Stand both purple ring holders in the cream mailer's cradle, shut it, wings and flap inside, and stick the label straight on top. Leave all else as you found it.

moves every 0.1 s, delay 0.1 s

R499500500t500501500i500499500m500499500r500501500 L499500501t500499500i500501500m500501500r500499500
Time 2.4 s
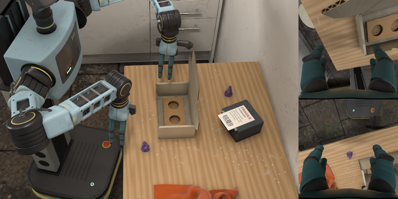C551 R474777447500600500523500597111t519434631i519566631m481566631r481434631e419708395 L516777522500600500477500403112t519566631i519434631m481434631r481566631e490732593

Rt500512500i500488500m500488500r500512500 L499500508500492500500t500488500i500512500m500512500r500488500
L499502521500480500500
R499499501t500511499i500489499m500489499r500511499 L499504537500464500500t500489500i500511500m500511500r500489500
Rt500511499i500490499m500490499r500510499 L499506552500450500500t500489500i500511500m500511500r500489500
Rt500512500i500489500m500489500r500511500 L499507562500439500500t500489500i500511500m500511500r500489500
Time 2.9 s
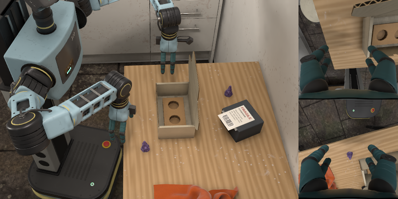C551 R474777447500600500523500597088t519448631i519553631m481553631r481447631e419708395 L516778528500600500498500400090t519553631i519447631m481447631r481554631e489732597

Rt500513500i500488500m500488500r500512500 L499508567500434500500t500489500i500511500m500511500r500489500
Rt500513500i500488500m500488500r500512500 L505508566500431500500t500496500i500510500m500510500r500490500
Rt500512500i500488500m500488500r500512500 L513508562500430501500t500496500i500504500m500504500r500496500
Rt500512500i500488500m500488500r500512500 L526508556501430501500t500496500i500504500m500504500r500496500e481502520
Rt500511500i500488500m500488500r500512500 L539507549501430501500t500494499i500507499m500507499r500493499e492500508
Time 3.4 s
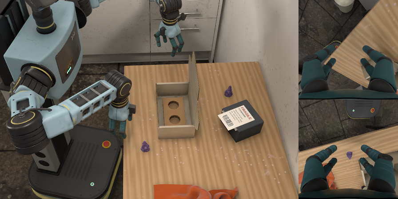C551 R473776447500600500523500597052t519468631i519536631m481536631r481464631e419708395 L519781552500600499575499434065t519541631i519459632m481459632r481541631e477735615

Rt500505500i500489500m500489500r500511500 L549507544501431500500t500483497i500526495m500526495r500474495
Rt500504500i500495500m500495500r500505500 L554506540501430500500t500493499i500510499m500510499r500490499
Rt500501500 L557506539501430500500t500505501i500494501m500494501r500506501
Rt500508498i500489497m500489497r500511497 L558506539501430499500
Rt500501499i500497499m500497499r500503499 L558506538501430499500i500490501m500490501r500510501
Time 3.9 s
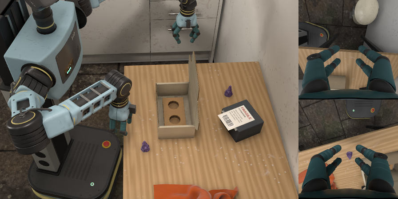C551 R474776447500600500523500597032t519477631i519525631m481525631r481475631e419708395 L538783568499600499598501519049t519534631i519469631m481469631r481531631e477735615

Rt500507498i500489497m500489497r500511497 L558506538501431499500
Rt500497501i500503501m500503501r500497501 L553505534501437499500
L545505529501446499500
L531503521501461499500
L518501512501477498500
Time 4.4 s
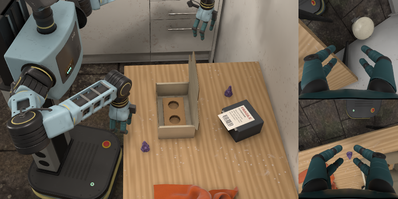C551 R474777447500600500523500597027t519478631i519521631m481521631r481479631e419708395 L558786581499600499553502585060t519538631i519462631m481462631r481538631e485736605

L508500505501489498500
hold
L500499500
hold
hold
hold
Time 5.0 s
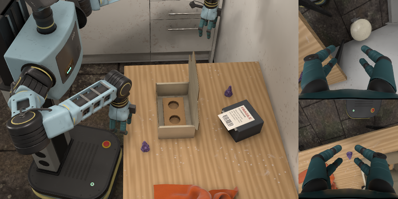C551 R474776447500600500523500597029t519477631i519523631m481523631r481477631e419708395 L562786583500600500540500592060t519538631i519462631m481462631r481538631e487736601

hold
R498499499 L498498500
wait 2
R498500500
hold
R499500500
hold
B501499499
B504492496
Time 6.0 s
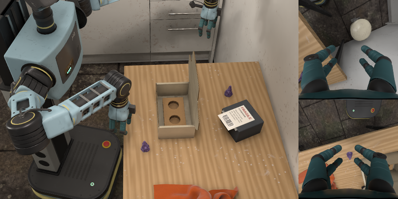C551 R473776447500600500523500597029t519477631i519523631m481523631r481477631e419708395 L562786583500600500540500592060t519538631i519462631m481462631r481538631e487736601

B510480489
B517466481
B523455475
B526447471
B527444469
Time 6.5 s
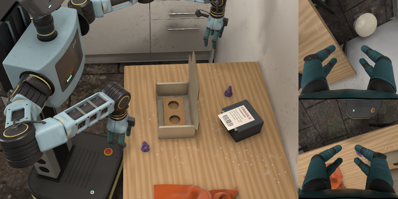C551 R473776430500600500528500596029t519477631i519523631m481523631r481477631e416709380 L568786562500600499544500590060t519538631i519462631m481462631r481538631e494736583

B526445470
B524451473
B520460478
B514473484
B507486492
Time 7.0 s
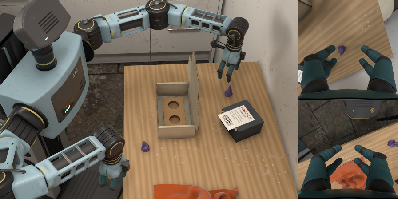C551 R470777394500600501537500593029t519477631i519523631m481523631r481477631e408708351 L577785515500600500553500585060t519538631i519462631m481462631r481538631e506736545

hold
hold
L499500501
hold
hold
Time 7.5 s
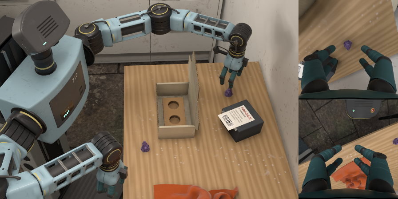C551 R469776390500600500538500592029t519477631i519523631m481523631r481477631e407708347 L578786510500600499554500584060t519538631i519462631m481462631r481538631e507736540

hold
hold
hold
hold
hold
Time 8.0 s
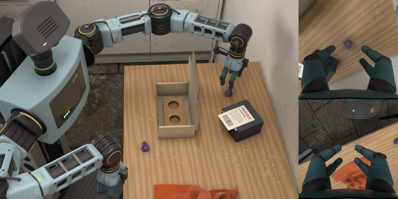C551 R469776390500600500538500592029t519477631i519523631m481523631r481477631e407708347 L578786510500600500554500584060t519538631i519462631m481462631r481538631e507736540

L499509500t500497500i500503500m500503500r500496500
L500518500t500488500i500512500m500512500r500488500
L500528501r500488500
L501532501t500499500i500502500m500502500r500498500
L500535501t500490497i500516496m500516496r500484496
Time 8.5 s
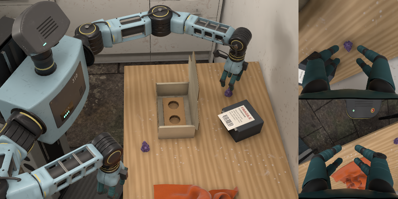C551 R469776390500600500538500592029t519477631i519523631m481523631r481477631e407708347 L579790509500600500554500584042t519529632i519471631m481471631r481529631e508737540

L500535500t500496500i500504500m500504500r500496500
L500534500t500486496i500519494m500519494r500481494
L500532500500501500500t500501501i500497501m500497501r500503501
L500525500
L499519500
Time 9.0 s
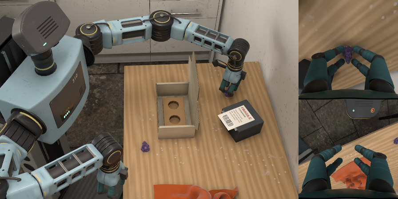C551 R469776390500600500538500592029t519477631i519523631m481523631r481477631e407708347 L579804510500600500554500584023t519520630i519482629m481482629r481518629e508743538

L499511500i500496501m500496501
hold
L499505501
hold
hold
R500500501500492500500 L499501501500500500500t500496500i500504500m500504500r500496500
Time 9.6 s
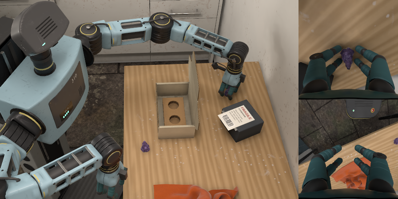C551 R469776390500600500538500592029t519477631i519523631m481523631r481477631e407708347 L579807509500600500555500584031t518524631i519477631m481477631r481523631e508744537

R500500501500483500500 L499497501
R500499501500470500500 L499496501
R499499501500460500500 Lt500495500i500504500m500504500r500496500
R498499500500452500500 Lt500496500i500504500m500504500r500496500
R498499500500449500500e502505498 Lt500496500i500504500m500504500r500496500
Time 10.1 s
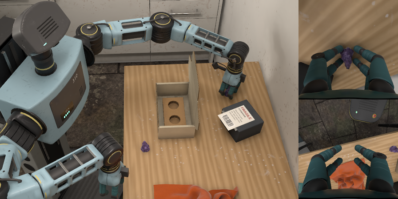C551 R470776390500600500515500599029t519477631i519523631m481523631r481477631e407710346 L579806510500600500555500584023t518519631i519481631m481481631r481519631e508744538

R499500500500447500500 Lt500496500i500504500m500504500r500496500
R500500500500447499500 Lt500496500i500504500m500504500r500496500
R499500500500447499500 Lt500496500i500504500m500504500r500496500
R499500500500448500500e501504498 Lt500496500i500504500m500504500r500496500
R498499500500455500500 Lt500496500i500504500m500504500r500496500
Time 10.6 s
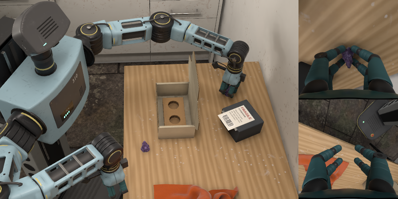C551 R469776390500600500456500590029t519477631i519523631m481523631r481477631e408712345 L579806510500600500555500584012t518514631i519486631m481486631r481514631e508744538

R499500500500463500500 Lt500496500i500502500m500504500r500498500
R499500500500476500500 Lt500501500i500499500m500504500r500501500
R499500500 Lm500505500
Lt500501500m500505500
Lm500506500
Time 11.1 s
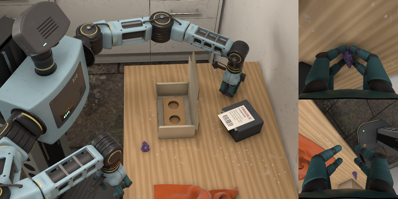C551 R469777390500600500417500555029t519477631i519523631m481523631r481477631e408713345 L579806510500600500555500584008t519511631i519487631m481490631r481512631e508744538

Lt500497499i500504499m500503498r500496499
hold
hold
Lm500502499
L499493500500501500500
L498481500
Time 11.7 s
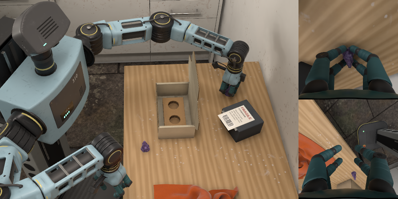C551 R469776390500600500416500554029t519477631i519523631m481523631r481477631e408713345 L579806510500600500555500584006t519511631i519488631m481493630r481510631e508744538

L496468500500506500500
L492457500500512500500
L488455499500518500500
L485460499500522500500
L484467499500525500500
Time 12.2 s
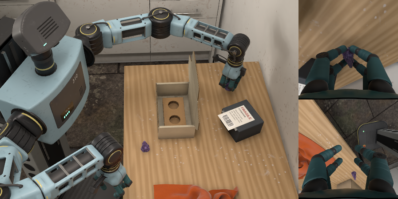C551 R469776390499600500416500554029t519477631i519523631m481523631r481477631e408713345 L578795510500600500562500578006t519511631i519489631m481494630r481510631e507740541

L484472500500526500500
L485475500500526500500
L485477499500525501500
L486479499500523501500
L488482499500520501500
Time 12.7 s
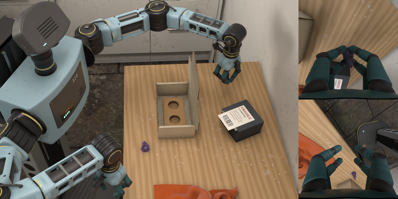C551 R469776390499600500416500554029t519477631i519523631m481523631r481477631e408713345 L572784510501600500584499554006t519511631i519489631m481494630r481510631e505736546

L490487500500514500500
hold
L496496500500504500500
hold
hold
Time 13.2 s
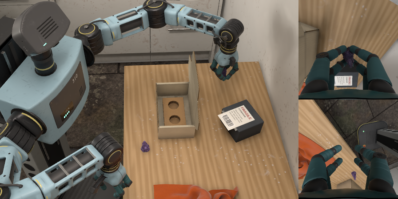C551 R469776390500600500416500554029t519477631i519523631m481523631r481477631e408713345 L569780510500600500593500538006t519511631i519489631m481494630r481510631e504735549

hold
B500500501
B498501508
B493502523
B488504540
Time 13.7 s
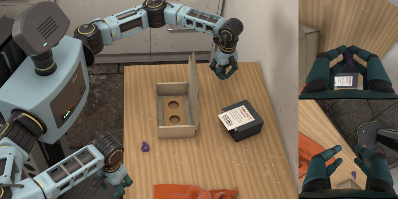C551 R470777391499600500415499553029t519477631i519523631m481523631r481477631e409713345 L568780512500600500592500538006t519511631i519489631m481494630r481510631e503735549

B484505554
B481506564
B479506571
B479507573
B480506571
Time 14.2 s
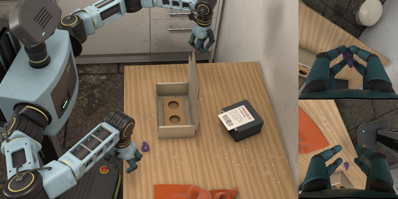C551 R477776413500600500406500534029t519477631i519523631m481523631r481477631e425713353 L548780552500600500582500557006t519511631i519489631m481494630r481510631e479735572

B481506564
B484505553
B489504538
B494502522
hold
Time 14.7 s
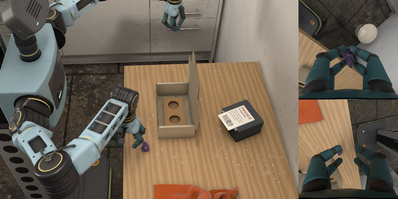C551 R480776433500600500401500515029t519477631i519523631m481523631r481477631e442713366 L523780583500600500570500572006t519511631i519489631m481494630r481510631e449735591

hold
hold
hold
hold
hold
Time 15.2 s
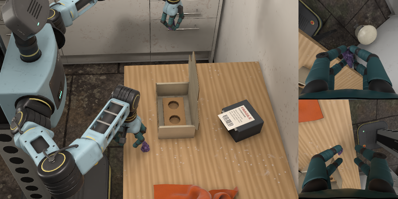C551 R480776433500600500401500515029t519477631i519523631m481523631r481477631e443713367 L522780583500600500570500572006t519511631i519489631m481494630r481510631e446735592

hold
L494499487500503500500
L488498473500506500500
L480497455500511500500
L474496442500514500500
L471496433500516500500
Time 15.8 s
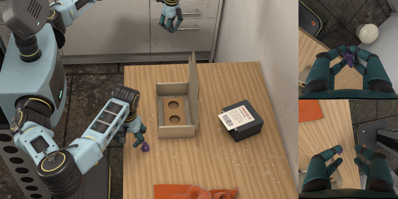C551 R480776433500600500401500515029t519477631i519523631m481523631r481477631e443713367 L521780579500600500572500570006t519511631i519489631m481494630r481510631e445735593

L469495429500517500500
L469495427499517501500
L469496427499517501500
L470496426499517501500
L473497426499517501500e521496483
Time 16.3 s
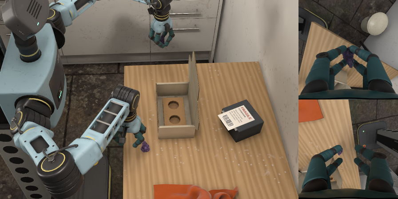C551 R480776433500600500401500515029t519477631i519523631m481523631r481477631e443713367 L510778555501600501585499553006t519511631i519489631m481494630r481510631e445735593

L484498425499518501500e530493473
L497500425499518501500e537495464
L512502426499518501500e542496454
L522503426499518501500
L527504427499518500500
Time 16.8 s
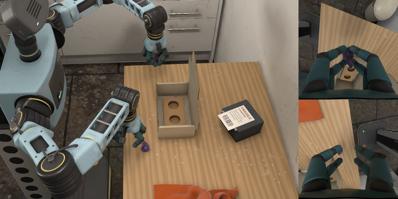C551 R480776433500600500401500515029t519477631i519523631m481523631r481477631e443713367 L504778524500600501595500531006t519511631i519489631m481494630r481510631e456733583

L530505428499517499500
L530510432499516499500
L528517440500514499500
L523528455500511499500
L518537472
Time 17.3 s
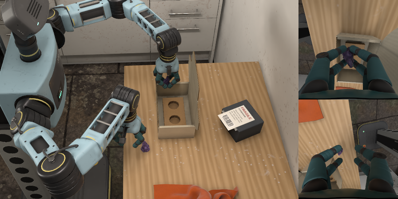C551 R480777433500600500401500515029t519477631i519523631m481523631r481477631e443713367 L515781498499600501600501509006t519511631i519489631m481494630r481510631e469734559

L513540486499504498500
L509538495
L505527499
hold
L501506500
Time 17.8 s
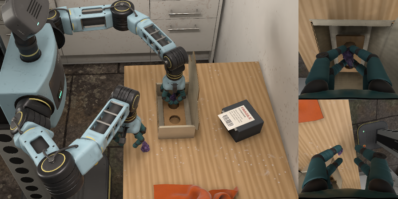C551 R480777433500600500401500515029t519477631i519523631m481523631r481477631e443713367 L520794491499600500600501503006t519511631i519489631m481494630r481510631e472739550

hold
hold
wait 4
L499499502
hold
hold
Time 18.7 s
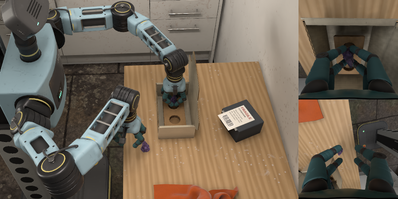C551 R480777433500600500401500515029t519477631i519523631m481523631r481477631e443713367 L520796490500600500600500503006t519511631i519489631m481494630r481510631e472740550

hold
L498500501
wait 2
L499502501
L500505501
L500508501
L500510501
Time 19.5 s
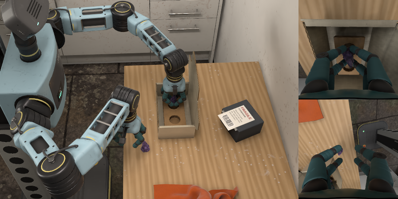C551 R480777433500600500401500515029t519477631i519523631m481523631r481477631e443713367 L520796491500600500600500503006t519511631i519489631m481494630r481510631e472740550

L500510501
L500509502
L499506502
hold
L499501501
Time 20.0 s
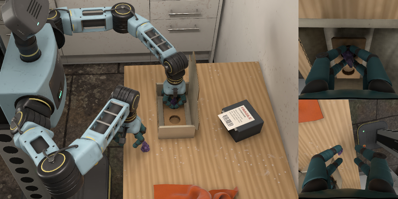C551 R480777433500600500401500515029t519477631i519523631m481523631r481477631e443713367 L521800491500600500600500503006t519511631i519489631m481494630r481510631e472742550

hold
hold
hold
R506507507t500492500i500508500m500508500r500492500 Lt500499500i500502500m500501500r500499500
R514516514 Lt500501500i500501500m500501500r500501500
R524527523 Lt500502500i500498500m500498500r500502500
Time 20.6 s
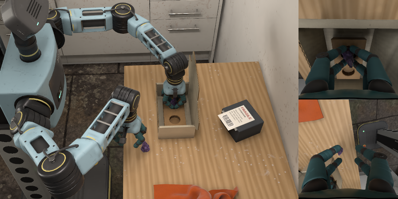C551 R481777433500600500401500515036t519473631i519526631m481526631r481474631e443713367 L521800491500600500600500503006t519511631i519489631m481494630r481510631e472742550

R530533528 L499498501t500504500i500495500m500495500r500504500
R530533528t500499500 L497487501t500511500i500488500m500485500r500511500
R525529524501499499500 L494471501t500513500i500486500m500484500r500511500
R516519517 L489452502t500508500i500492500m500489500
L486439505499500500500t500502500i500497500
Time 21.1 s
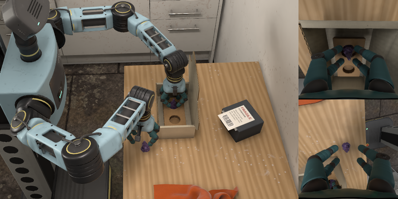C551 R492789442499600499401499514045t519469631i519531631m481531631r481469631e455713377 L520796491500600500600500503029t519523631i519478631m481480631r481520631e471741551

L489433517496500500500
L494434530492500500500
L501436543489500500500
L505439551487500500500
L508441554486500500500
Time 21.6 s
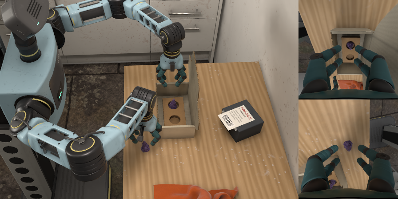C551 R493790444500600500401500514045t519469631i519531631m481531631r481469631e457714379 L518773500501600492600499503031t519523631i519476631m481477631r481523631e469732560

L512444554486500500500
L525454549488500500500
L538468541491500500500
L545484528494500500500
L543496516
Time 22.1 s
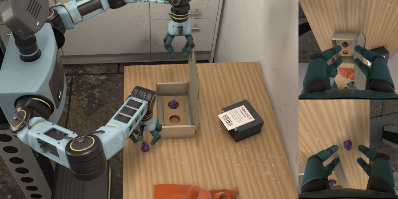C551 R493790444500600500401500514045t519469631i519531631m481531631r481469631e457714379 L527754518500597476600501503031t519523631i519476631m481477631r481523631e464728569

L530502507
hold
L506501501
hold
hold
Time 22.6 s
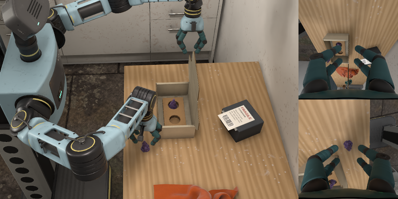C551 R493790444500600500401500514045t519469631i519531631m481531631r481469631e457714379 L537754520500597474600501503031t519523631i519476631m481477631r481523631e468726560

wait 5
L498500500
L498500499
hold
hold
hold
R499510500t500505500i500495500m500495500r500505500
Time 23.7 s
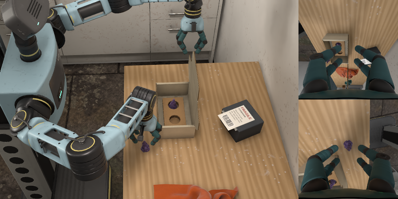C551 R493790444500600500401500514045t519469631i519531631m481531631r481469631e457714379 L537755520500597474600500503031t519523631i519476631m481477631r481523631e468726559

R499520500
R499530500t500505500i500495500m500495500r500505500
R499534500t500505500i500495500m500495500r500505500
R499535500t500505500i500495500m500495500r500505500
R498532499t500505500i500495500m500495500r500505500e508510507
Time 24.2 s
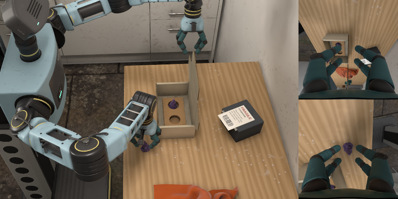C551 R493798444499600500401499514033t519475631i519525631m481525631r481475631e459717380 L537755520500597474600500503031t519523631i519476631m481477631r481523631e468726559

R498522499500500499500t500505500i500495500m500495500r500505500
R498513500t500505500i500495500m500495500r500505500
Rt500505500i500495500m500495500r500505500
Rt500505500i500495500m500495500r500505500
Rt500505500i500495500m500495500r500505500
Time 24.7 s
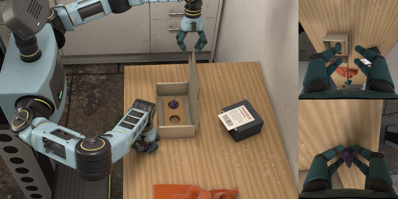C551 R493806444500600500401500514018t519483631i519518631m481518631r481482631e461719382 L537755520500597474600500503031t519523631i519476631m481477631r481523631e468726559

Rt500505500i500495500m500495500r500505500
Rt500505500i500495500m500495500r500505500
Rt500505500i500495500m500501500r500499500
Rt500499500i500495500
Rt500501499i500498499m500497499r500502499
